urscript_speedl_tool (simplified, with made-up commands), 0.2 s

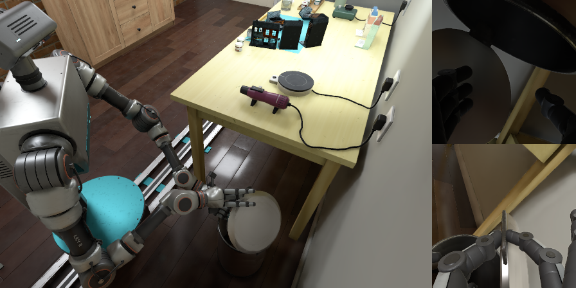R 91 836 524, 90 29 33, 44 -65 -62, 0, tips 0 -9 143, 23 85 142, 0 7 146, -23 89 140. L 62 966 539, 87 32 -39, 25 40 88, 79, tips 0 49 145, 23 -47 147, 0 -47 147, -23 -47 147. Base. Camera 1388, 0 73 68, 100 0 0

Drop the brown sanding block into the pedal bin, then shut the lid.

right: speedl(in_tool([0.000, 0.000, 0.000, 0.00, 0.00, 0.00]), a=5)
right: rq_move(254)
right: set_thumb([0.000, 0.000, 0.000])
right: set_index([0.000, 0.000, 0.000])
right: set_middle([0.000, 0.000, 0.000])
right: set_ring([0.000, 0.000, 0.000])
left: speedl(in_tool([-0.043, -0.012, -0.210, 0.24, -0.10, 0.11]), a=5)
left: rq_move(96)
left: set_thumb([0.000, 0.000, 0.000])
left: set_index([0.000, 0.000, 0.000])
left: set_middle([0.000, 0.000, 0.000])
left: set_ring([0.000, 0.000, 0.000])
set_base([0.000, 0.000, 0.00])
